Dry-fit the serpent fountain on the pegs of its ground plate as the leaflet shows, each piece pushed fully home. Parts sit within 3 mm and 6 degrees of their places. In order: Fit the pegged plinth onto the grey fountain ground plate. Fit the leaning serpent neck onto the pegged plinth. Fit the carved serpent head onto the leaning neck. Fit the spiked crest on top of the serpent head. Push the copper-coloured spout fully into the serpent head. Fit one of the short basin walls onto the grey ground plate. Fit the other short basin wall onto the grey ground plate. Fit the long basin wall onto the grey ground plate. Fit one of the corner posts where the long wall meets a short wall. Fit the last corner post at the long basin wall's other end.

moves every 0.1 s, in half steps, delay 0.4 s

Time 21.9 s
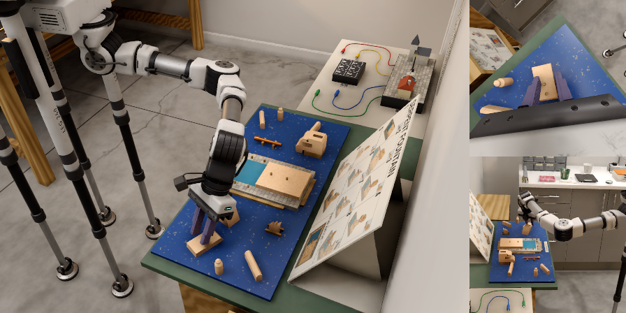C541 R472693405467590470439504579029e485651512

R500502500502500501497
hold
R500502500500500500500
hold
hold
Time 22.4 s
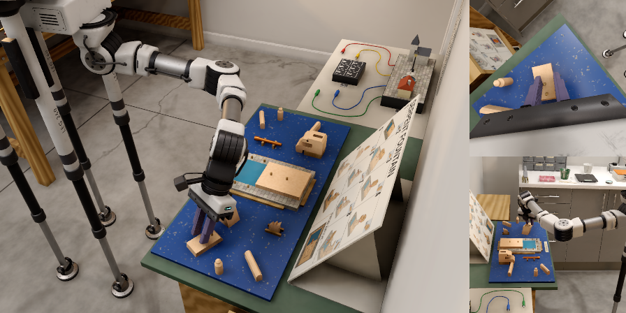C541 R472693405467589470439504579023e485651512

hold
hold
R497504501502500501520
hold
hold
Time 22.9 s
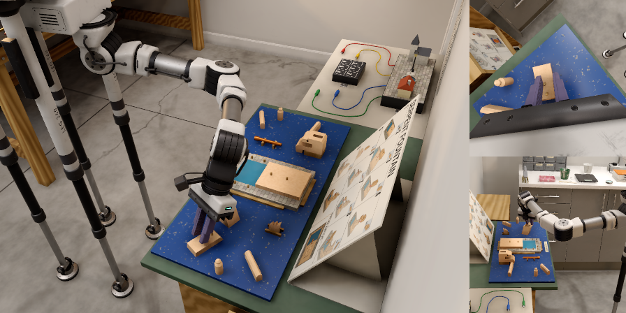C541 R472692404467589470439504579021e485650512

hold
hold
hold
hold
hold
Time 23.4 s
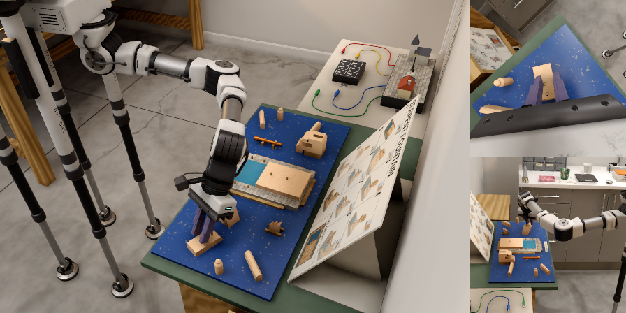C541 R472692405466589470439503579028e485650512

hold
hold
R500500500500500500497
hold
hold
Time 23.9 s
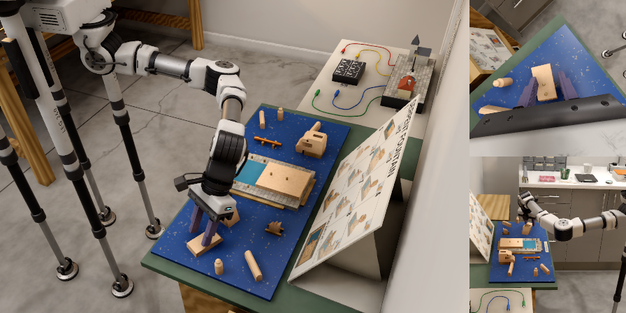C541 R472693405466589471439503579041e485651511

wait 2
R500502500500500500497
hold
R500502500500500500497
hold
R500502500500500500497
